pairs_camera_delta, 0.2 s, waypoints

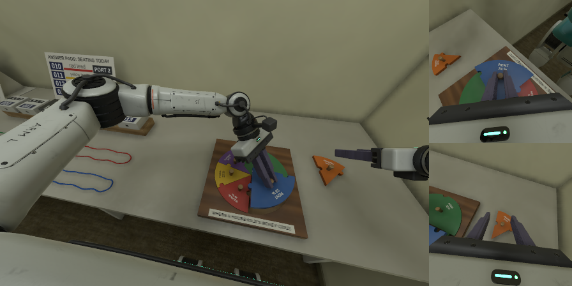R 437 33 460, 0 -2 100, 100 0 0, 60. L 174 119 446, 46 84 28, -68 54 -49, 17. Base. Head 10 48. Camera 1290, 0 -67 -74

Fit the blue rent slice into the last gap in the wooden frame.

R: position x=+0 y=-1 z=+0 rotation rx=+0.2 ry=-0.1 rz=+0.2 | L: position x=+4 y=+26 z=+25 rotation rx=+0.1 ry=+0.8 rz=+1.0 grip=-17 | base forward=+0 left=+0 turn_left=+0.0 | head pan=-0.3 tilt=-0.6
